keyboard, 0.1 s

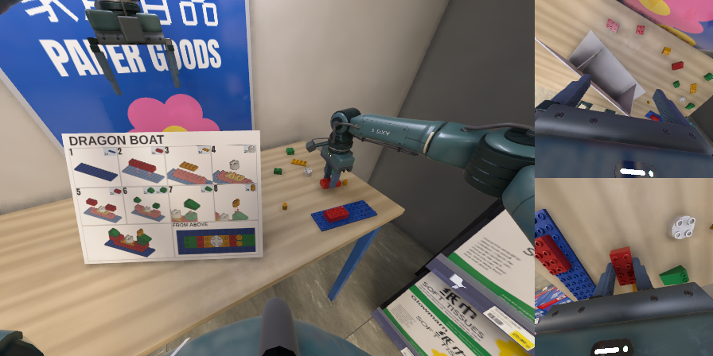R 214 384 475, 1 100 0, -22 0 98, 31. L -268 83 447, -1 100 0, 79 1 61, 110. Base. Head 3 38. Camera 424, 0 62 79, 100 0 0

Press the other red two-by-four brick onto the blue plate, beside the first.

R> d10 r8 s21 q1 x30
